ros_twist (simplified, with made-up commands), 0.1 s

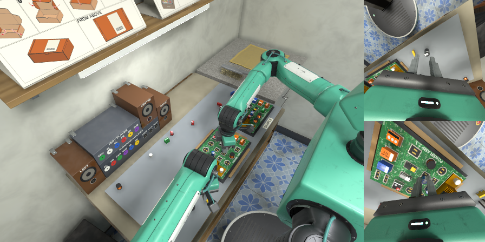R 426 -75 72, 0 0 -100, -69 72 0, 14. L 362 218 167, 0 0 -100, 66 75 0, 29. Base. Camera 199 467 867, 45 -52 -73, -78 -62 -4

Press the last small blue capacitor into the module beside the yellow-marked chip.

right_twist: {linear: {x: -0.005, y: 0.001, z: 0.000}, angular: {x: -0.01, y: 0.01, z: 0.03}}
right_gripper: {position: 0.000}
left_twist: {linear: {x: 0.000, y: 0.000, z: 0.000}, angular: {x: 0.00, y: 0.00, z: 0.00}}
left_gripper: {position: 0.029}
cmd_vel: {linear: {x: 0.000, y: 0.000}, angular: {z: 0.00}}
